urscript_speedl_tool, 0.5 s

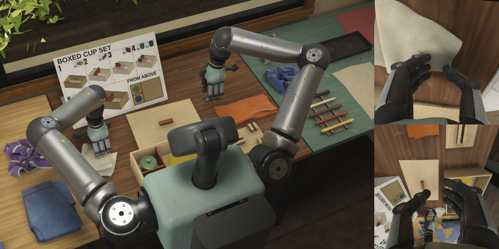R 147 1308 1195, -12 99 -6, 42 0 -91, 24, tips 0 -22 145, 23 20 146, 0 20 146, -23 20 147. L -259 1535 1094, 2 100 -2, -43 3 90, 24, tips 0 21 145, 23 -20 146, 0 -20 146, -23 -20 147. Base. Camera 1554, 4 78 62, 100 -5 0

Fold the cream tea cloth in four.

speedl(in_tool([0.000, 0.000, 0.000, 0.00, 0.00, 0.00]), a=5) # right
rq_move(205) # right
set_thumb([0.000, 0.000, 0.000]) # right
set_index([0.000, 0.000, 0.000]) # right
set_middle([0.000, 0.000, 0.000]) # right
set_ring([0.000, 0.000, 0.000]) # right
speedl(in_tool([0.000, 0.000, 0.000, 0.00, 0.00, 0.00]), a=5) # left
rq_move(225) # left
set_thumb([0.000, -0.008, 0.000]) # left
set_index([0.000, 0.009, -0.001]) # left
set_middle([0.000, 0.011, 0.000]) # left
set_ring([0.000, 0.013, 0.000]) # left
set_base([0.000, 0.000, 0.000])
